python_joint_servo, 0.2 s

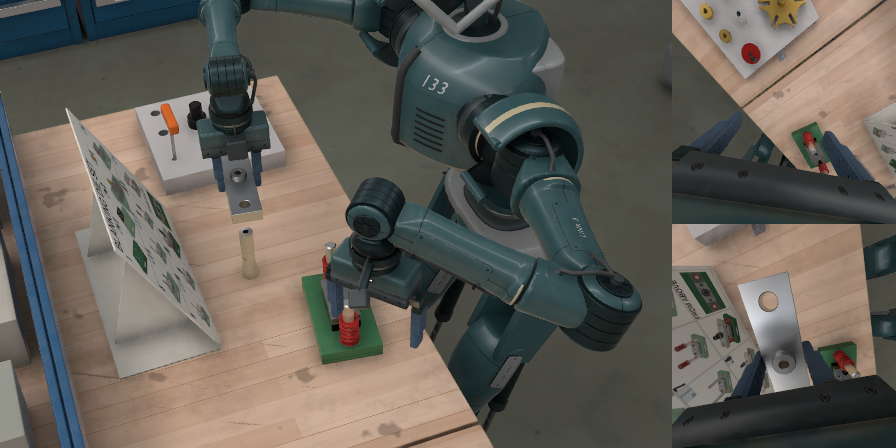R joints 97 30 -88 108 -83 93 -4, 409 -80 177, 0 0 -100, -99 14 0, 50. L joints 100 82 -77 120 -76 108 -98, 338 360 243, -1 -2 -100, 66 -75 1, 110. Torso joints 420. Base. Camera 708 1308 1343, -24 -70 -67, -94 34 -3
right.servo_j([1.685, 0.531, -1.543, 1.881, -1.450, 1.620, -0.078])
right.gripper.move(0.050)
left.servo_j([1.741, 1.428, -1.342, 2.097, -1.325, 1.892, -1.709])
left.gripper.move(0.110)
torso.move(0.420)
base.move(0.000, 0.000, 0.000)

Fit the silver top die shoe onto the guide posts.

right.servo_j([1.679, 0.396, -1.540, 1.882, -1.451, 1.604, 0.056])
right.gripper.move(0.040)
left.servo_j([1.740, 1.429, -1.343, 2.098, -1.325, 1.890, -1.709])
